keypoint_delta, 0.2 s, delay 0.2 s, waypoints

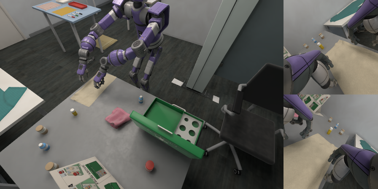R -496 841 827, 0 100 0, -33 0 -94, 40, tips 15 19 124, 24 74 126, 6 74 126, -10 40 66. L -349 836 749, 0 100 0, 64 0 77, 39, tips 15 -20 124, 24 -74 126, 6 -74 125, -10 -40 66. Base. Camera 1648, 1 79 61, 100 -1 0

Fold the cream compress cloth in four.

R501500500498499495501499504t500501500i500500500m500500500r500500500 L494505499499500500499499499t500500500r500501500 B500500500
